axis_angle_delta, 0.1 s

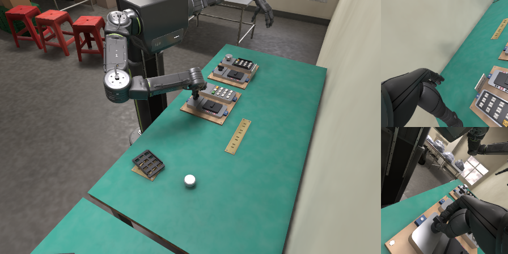R 353 -30 71, -9 6 -99, -52 85 10, 2, tips 15 30 104, 19 46 106, 7 44 104, -8 36 47, -18 35 43. L 328 465 264, 0 0 -100, -100 0 0, 81, tips 13 10 103, 18 -89 104, 3 -90 105, -11 -90 102, -24 -88 86. Base. Camera 985 -664 763, -51 48 -72, 69 73 0

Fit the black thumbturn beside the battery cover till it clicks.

right position: 0.0 0.0 -0.5; rotation: -0.07 -0.34 0.94 0.3; gripper: 0.0; thumb: 0.3 2.8 -1.3; index: -0.3 -1.8 -0.8; middle: -0.4 -1.1 -0.7; ring: 0.0 0.0 0.0; little: 0.0 0.0 0.0
left position: 0.0 0.0 0.0
base: 0.0 0.0 0.0
